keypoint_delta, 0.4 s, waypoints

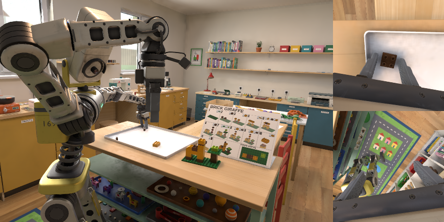R -35 131 587, 0 100 0, 18 0 -98, 110. L -155 496 1690, 14 98 13, 67 0 -74, 48. Base. Camera 514, 1 21 98, 100 -4 0

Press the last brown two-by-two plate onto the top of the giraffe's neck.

R500500500 L500493500482501519517501480 B500500500
